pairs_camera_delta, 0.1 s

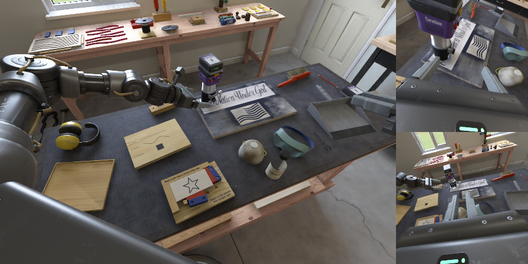R 352 -70 397, -33 -43 84, 93 -30 21, 17. L 4 -142 776, 68 -4 73, 58 63 -51, 100. Base. Head 20 50. Camera 669, 0 -64 -77

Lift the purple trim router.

R: position x=-41 y=-20 z=+39 rotation rx=-0.8 ry=-0.5 rz=-0.6 | L: position x=-7 y=-26 z=+22 rotation rx=+4.4 ry=+3.3 rz=-5.7 | base forward=+0 left=+0 turn_left=+0.0
